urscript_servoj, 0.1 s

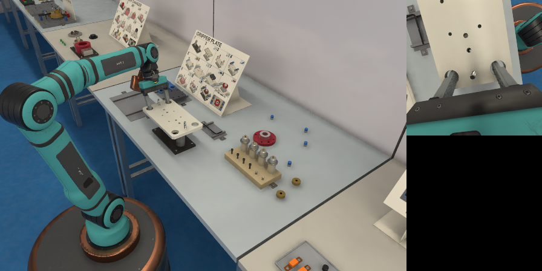R joints -40 -19 119 -18 90 -61, 378 180 956, 8 -34 -94, -97 -22 0, 74. Base. Camera 110 -1021 1700, 29 75 -59, 93 -37 -1
servoj([-0.7065, -0.3392, 2.0826, -0.3145, 1.5697, -1.0612])
rq_move(84)
set_base([0.000, 0.000, 0.0000])

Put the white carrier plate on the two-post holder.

servoj([-0.7214, -0.3311, 2.0896, -0.3421, 1.5784, -1.0425])
rq_move(107)
set_base([0.000, 0.000, 0.0001])
